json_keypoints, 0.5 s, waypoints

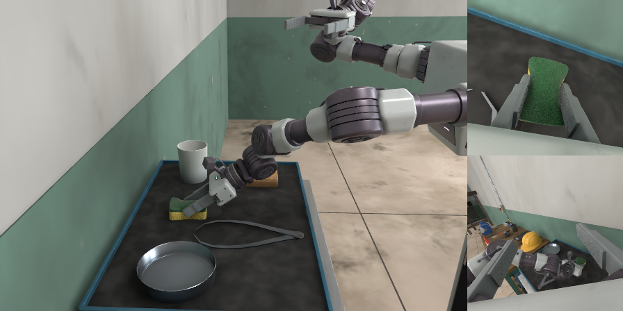R 489 2 453, 63 77 -7, 77 -63 4, 104. L 789 139 18, 83 9 -56, 10 -99 0, 47. Camera 614 1030 541, 5 -92 -39, -100 -5 -1
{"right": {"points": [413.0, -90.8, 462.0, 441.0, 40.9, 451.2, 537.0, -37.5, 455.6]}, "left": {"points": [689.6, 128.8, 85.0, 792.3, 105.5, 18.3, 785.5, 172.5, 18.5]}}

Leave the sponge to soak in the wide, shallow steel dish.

{"right": {"points": [412.4, -90.7, 462.1, 440.4, 41.0, 451.3, 536.3, -37.4, 455.8]}, "left": {"points": [726.1, 132.8, 82.5, 827.9, 110.2, 14.6, 821.3, 175.7, 14.8]}}
